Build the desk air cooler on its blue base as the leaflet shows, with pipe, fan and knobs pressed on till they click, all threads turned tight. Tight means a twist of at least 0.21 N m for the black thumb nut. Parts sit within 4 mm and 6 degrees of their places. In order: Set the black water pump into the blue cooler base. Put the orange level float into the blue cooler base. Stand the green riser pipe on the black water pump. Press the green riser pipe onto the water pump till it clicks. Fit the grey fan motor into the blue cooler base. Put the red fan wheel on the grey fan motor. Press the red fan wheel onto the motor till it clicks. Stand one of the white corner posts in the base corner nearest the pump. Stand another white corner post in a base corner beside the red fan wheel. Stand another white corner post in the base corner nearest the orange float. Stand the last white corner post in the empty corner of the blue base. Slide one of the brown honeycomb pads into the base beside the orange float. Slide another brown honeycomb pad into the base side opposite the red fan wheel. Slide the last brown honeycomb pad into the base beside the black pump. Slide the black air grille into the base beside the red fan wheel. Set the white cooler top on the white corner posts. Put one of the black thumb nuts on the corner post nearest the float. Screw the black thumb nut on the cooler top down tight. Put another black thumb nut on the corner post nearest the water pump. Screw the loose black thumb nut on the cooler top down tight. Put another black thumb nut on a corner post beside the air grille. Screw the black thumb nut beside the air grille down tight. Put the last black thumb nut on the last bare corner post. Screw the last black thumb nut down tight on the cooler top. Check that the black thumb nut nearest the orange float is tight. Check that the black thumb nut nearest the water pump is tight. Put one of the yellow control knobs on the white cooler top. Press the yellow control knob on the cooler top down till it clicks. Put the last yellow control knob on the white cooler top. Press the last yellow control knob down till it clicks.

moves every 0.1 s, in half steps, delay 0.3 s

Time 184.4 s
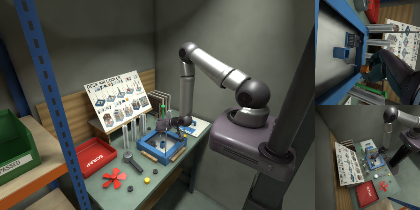C527 R508663476492569571401500488013t515526624i515564625m507544566r490542559l479541553e540537461

hold
hold
hold
hold
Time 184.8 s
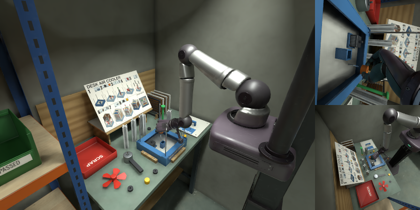C527 R508664476492570571401500488013t515526624i515564625m507544566r490542559l479541553e540539461

R503500502
hold
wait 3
R500500493501500503500
R501502487502500504500
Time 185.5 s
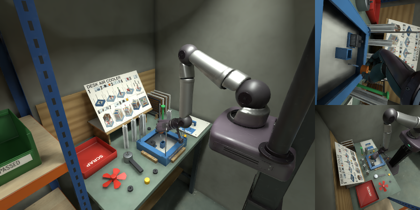C527 R508664477492570571401500488013t515526624i515564625m507544566r490542559l479541553e540539462

R500504481503500507500
R501506479505500508500
R501510484
R502514489
R500522496
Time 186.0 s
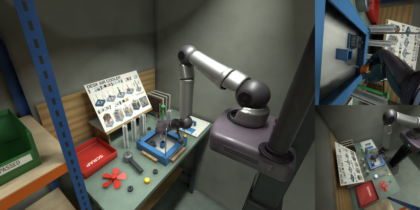C527 R508664475490569572401499488013t515526624i515564625m507544566r490542559l479541553e539541462

R501526498
R503520499
hold
R503504499
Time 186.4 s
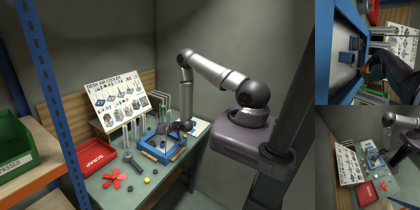C527 R508666473489568573401497488013t515526624i515564625m507544566r490542559l479541553e538545462

hold
hold
hold
R501512498
